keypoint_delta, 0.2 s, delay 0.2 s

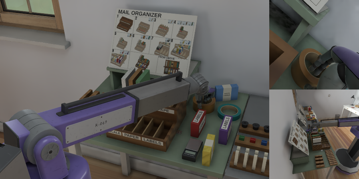R 249 988 1379, 3 100 6, 41 -6 91, 28, tips 15 26 122, 23 69 123, 6 69 123, -8 31 78, -18 32 71. Base. Camera 1822, -4 54 84, 100 7 0

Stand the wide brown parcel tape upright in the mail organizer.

R501514499503500508496501493t500504500i500497500m500494499r500500499l500500500 B500500500
